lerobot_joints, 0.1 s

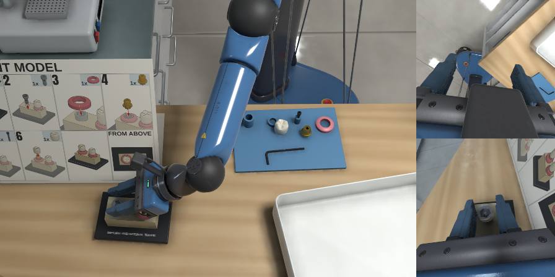R joints 53 34 40 -61 -64 -86, 300 -794 86, -44 -72 -54, -84 54 -2, 34. L joints -21 48 66 0 -114 21, 638 -2 267, 0 0 -100, 0 -100 0, 94. Torso joints 808. Base. Camera 750 -854 1039, -42 28 -86, 56 83 -1
{"right_j1.pos": 52.7, "right_j2.pos": 33.6, "right_j3.pos": 40.3, "right_j4.pos": -61.2, "right_j5.pos": -64.0, "right_j6.pos": -85.6, "right_grip.pos": 37, "left_j1.pos": -21.3, "left_j2.pos": 47.8, "left_j3.pos": 66.2, "left_j4.pos": 0.0, "left_j5.pos": -113.9, "left_j6.pos": 21.3, "left_grip.pos": 100, "t1.pos": 808.0, "forward.pos": 0.0, "left.pos": 0.0, "turn_left.pos": 0.0}

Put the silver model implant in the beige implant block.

{"right_j1.pos": 52.7, "right_j2.pos": 33.8, "right_j3.pos": 40.0, "right_j4.pos": -61.3, "right_j5.pos": -64.0, "right_j6.pos": -85.5, "right_grip.pos": 37, "left_j1.pos": -21.3, "left_j2.pos": 47.8, "left_j3.pos": 66.0, "left_j4.pos": 0.0, "left_j5.pos": -113.8, "left_j6.pos": 21.2, "left_grip.pos": 100, "t1.pos": 808.0, "forward.pos": -0.2, "left.pos": 0.2, "turn_left.pos": 0.0}
